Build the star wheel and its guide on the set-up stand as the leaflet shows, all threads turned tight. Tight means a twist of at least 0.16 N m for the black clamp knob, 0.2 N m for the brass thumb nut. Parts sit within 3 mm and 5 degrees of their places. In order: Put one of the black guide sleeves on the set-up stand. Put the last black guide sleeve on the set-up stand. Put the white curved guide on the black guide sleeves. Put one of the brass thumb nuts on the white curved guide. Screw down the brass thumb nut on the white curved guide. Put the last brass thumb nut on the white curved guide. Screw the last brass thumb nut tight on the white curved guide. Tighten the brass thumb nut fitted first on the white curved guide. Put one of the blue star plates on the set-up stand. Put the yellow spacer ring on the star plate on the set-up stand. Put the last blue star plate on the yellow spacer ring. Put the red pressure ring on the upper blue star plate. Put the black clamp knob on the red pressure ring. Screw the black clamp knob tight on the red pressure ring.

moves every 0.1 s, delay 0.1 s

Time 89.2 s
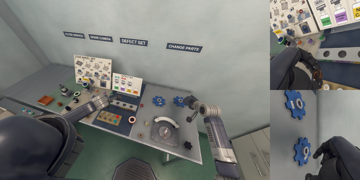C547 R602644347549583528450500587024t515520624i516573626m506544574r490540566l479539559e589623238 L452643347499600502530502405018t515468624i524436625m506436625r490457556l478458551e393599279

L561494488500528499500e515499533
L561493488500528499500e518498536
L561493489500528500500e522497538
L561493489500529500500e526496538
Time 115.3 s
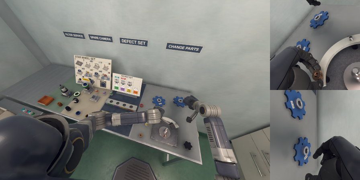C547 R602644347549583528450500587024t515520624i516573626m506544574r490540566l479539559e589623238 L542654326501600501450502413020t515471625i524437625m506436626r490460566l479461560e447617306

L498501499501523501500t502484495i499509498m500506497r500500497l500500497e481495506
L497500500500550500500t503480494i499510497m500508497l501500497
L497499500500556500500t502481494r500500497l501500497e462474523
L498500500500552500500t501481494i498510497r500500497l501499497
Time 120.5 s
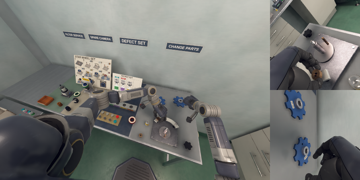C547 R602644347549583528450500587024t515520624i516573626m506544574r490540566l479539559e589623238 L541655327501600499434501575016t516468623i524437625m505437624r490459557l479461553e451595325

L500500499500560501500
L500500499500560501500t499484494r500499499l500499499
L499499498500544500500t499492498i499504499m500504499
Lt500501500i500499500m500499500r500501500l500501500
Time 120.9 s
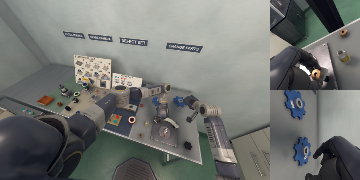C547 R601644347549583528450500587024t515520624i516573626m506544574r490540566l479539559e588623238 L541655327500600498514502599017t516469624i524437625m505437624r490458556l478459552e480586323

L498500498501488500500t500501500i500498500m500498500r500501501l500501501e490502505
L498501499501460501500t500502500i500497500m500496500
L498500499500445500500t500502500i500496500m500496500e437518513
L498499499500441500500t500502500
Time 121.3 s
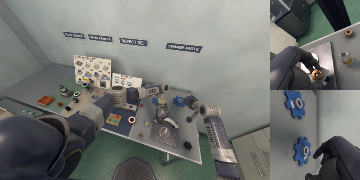C547 R601644347549583528450500587024t515520624i516573626m506544574r490540566l479539559e588623238 L541655327500600499484501599022t515472624i524435625m505434624r490459557l478460552e476588324

L498499499500441500500t500503500i500497500m500498500r500500502l501500501
L499499499501443499500r500502503e442517493
L500499499501448499500t500502500i500498500m501498500r500501505l501501505
L499499498500454499500t500502500
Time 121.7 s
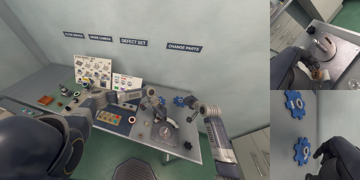C547 R602644347549583528450500587024t515520624i516573626m506544574r490540566l479539559e589623238 L541655327501600500415500553028t516474624i524431625m505431625r490460559l478460553e449596324

L499499498500458499500m501499501r500500503e477517485
L500499498500459499500r500500502l500500502
L500499499500459500500r500500502l500500502
L500500499500459500500m500501500r500499503
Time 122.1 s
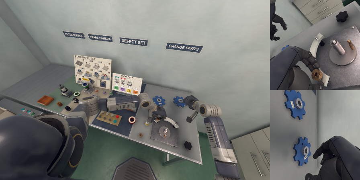C547 R602644347549583528450500587024t515520624i516573626m506544574r490540566l479539559e589623238 L541655326502600501400502492031t515476624i524430625m506430625r490460564l479461558e437602319

L500500500500455500500t500496501i500504501m500505500
L500499500500450500500m500505500
L500499500501446500500i500505500m500505500
L499501500501442501500t500495500i500506500m500505500e546518482
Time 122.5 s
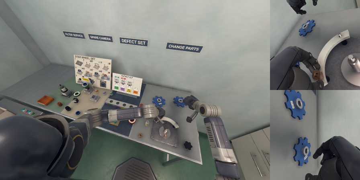C547 R602644347549583528450500587024t515520624i516573626m506544574r490540566l479539559e589623238 L542654326502600501429502430024t516473625i524434626m506435625r490460566l478461559e442614309

L498501500501463501500t500495499i500504499m500502499
L499501500501509501500t501487496i499506498m500505497r500500498l501500498
L498501500500544501500t502480493i498509496m499509495r500500497e465490511
L497500500500555500500i499507498m499508497l501500497
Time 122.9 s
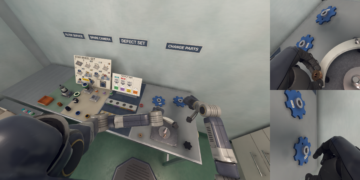C547 R601644347549583528450500587024t515520624i516573626m506544574r490540566l479539559e588623238 L541655327501600501445502416018t516471624i524438625m506437625r490460565l479461558e450619304

L498500500500554500500t501480493i499508497m500509497r500500497
L499500500500549500500i498510497m500509497r500500497l501500498e481463531
L499500500500544500500t499482494r500500497l500500498
L499500500500542500500r500500497l500500498
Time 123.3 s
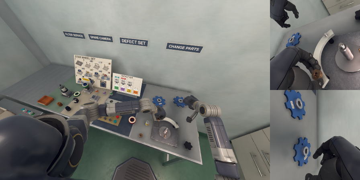C547 R602644347549583528450500587024t515520624i516573626m506544574r490540566l479539559e589623238 L542655326501600501403501477017t517469624i524437625m506437625r490460561l479461555e438608314

L499500500500541500500
L499499500499541500500i499510497r500499497l500499498
L499499500499544500500
L499500500500550500500
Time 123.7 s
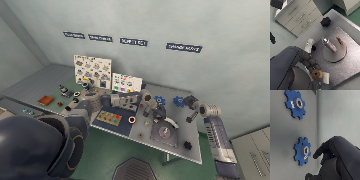C547 R602644347549583528450500587024t515520624i516573626m506544574r490540566l479539559e588623238 L541655327501600500407501538017t517468624i524437625m506437625r490459558l479460553e441598322

L499500499500554500500t499482494r500499498l500499499
L499500499500557500500
L499500499500559501500e571476501
L499500499500560501500t499482494r499499499l500499499
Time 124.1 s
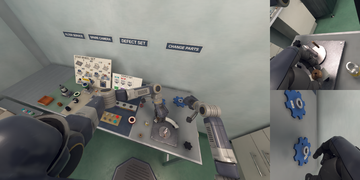C547 R601644347549583528450500587024t515520624i516573626m506544574r490540566l479539559e588623238 L541655327501600499464501593016t516469624i524437625m506437625r490458556l478459552e462593325

L499499498500553500500
L499499498500530500500
L499499498500510500500
hold
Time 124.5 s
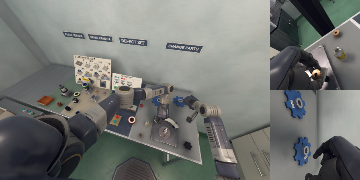C547 R601644347549583528450500587024t515520624i516573626m506544574r490540566l479539559e588623238 L541655326500600498523502597017t516469624i524438625m506438625r490458556l478458551e485585321

hold
L498499499501498500500t499487496i499506498m500505498
L498499499501494500500t500497499i500501499m500501499
L498500499501474500500t500501500i500499500m500499500e473506511
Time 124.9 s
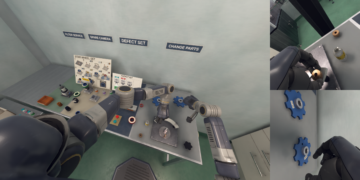C547 R601644347549583528450500587024t515520624i516573626m506544574r490540566l479539559e588623238 L541655326500600498522502598017t516470624i524438625m506437625r490458556l478458551e486585321

L498500499501452500500t500502500i500498500m500498500
L498500499500442499500t500503500i500497500m500497500e433522510
L498499500500441499500t500504500i500495500m500495500r500500501l500500501
L499499499500443499500t500504500i500495500r500500503l500502504e439519495
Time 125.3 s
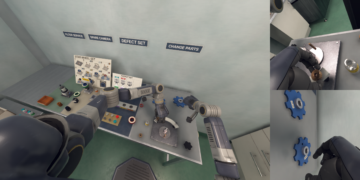C547 R601644347549583528450500587024t515520624i516573626m506544574r490540566l479539559e588623238 L541655326500600499455501589023t515473624i524435625m506434625r490458556l478458551e466591326

L500499498500445499500r500501503l500501503
L500499498500450499500r500502506l501502505
L500499498500456499500r500501504l500500503e471516485
L499499499500459500500r500500504l500499503
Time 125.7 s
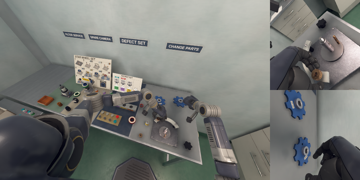C547 R602644347549583528450500587024t515520624i516573626m506544574r490540566l479539559e589623238 L541655327501600501405501531030t515476624i524431625m506431625r490459561l478460556e443598323

L499499499500459500500r500499503l501500502e489519484
L500500499500459499500m500499500r500500502l501500501
L500500499500458499500t500496500i500503500m500503500r500501503l501502502
L500499500500453500500m500504500r500501502
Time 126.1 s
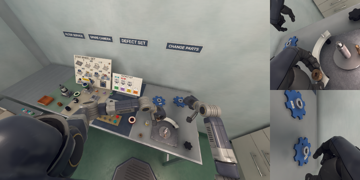C547 R602644347549583528450500587024t515520624i516573626m506544574r490540566l479539559e589623238 L542655326502600501404502471031t515476624i524431625m506430625r490459564l478460558e437607315

L500499500500448501500t500496500i500503500e529529475
L499500500500444501500t500496500i500503500m500504500
L499501499501445501500i500503500m501504500e546511488
L499501499501480501500t500501500i500503500m501504500
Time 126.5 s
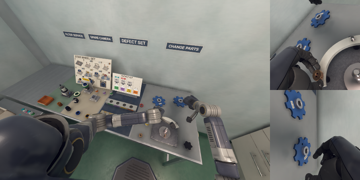C547 R602644347549583528450500587024t515520624i516573626m506544574r490540566l479539559e589623238 L542655326501600501452501412022t515472624i524435625m506436625r490460566l479461560e448619304

L499501499501527501500i500504500m500499500e478495506
L497501500500551501500t501493499i499501500m500503499r500500499
L497500499500555500500t501485496i499503498m499506497r500500497l501499498e464476523
L498500499500552500500t502478493i498507497m499509496
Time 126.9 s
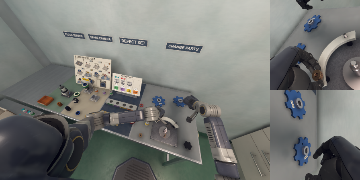C547 R602644347549583528450500587024t515520624i516573626m506544574r490540566l479539559e589623238 L542655326501600501424502436019t516471624i524436625m506437625r490460566l479461560e444618305

L499500499500547500500t501481493i499510497m499510496r500500497l501500497
L499499499500543501500t500482494m500510496r500500497l501500497
L499499500500541501500
L499500500499541500500r500500497l500500498
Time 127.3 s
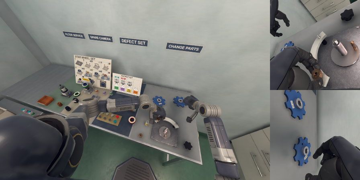C547 R602644347549583528450500587024t515520624i516573626m506544574r490540566l479539559e588623238 L541655326501600501400501499017t516468624i524436625m506437625r490460562l479461556e437604317

L499499500499542500500r500500497l500500498
L499499499499546500500
L499499499499551500500r500499497l500499498
L499499499500556500500
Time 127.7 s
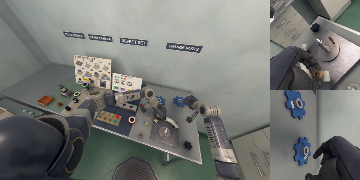C547 R602644347549583528450500587024t515520624i516573626m506544574r490540566l479539559e589623238 L541655327501600499420501560016t516468624i524437625m506437625r490460559l479461553e446598323

L499499499500559500500e566477505
L499499498500560500500t500489497i499507498m500507498r500499499l500499499
L499499498500559500500
L498499498500544500500i499506498r500499499l500499499
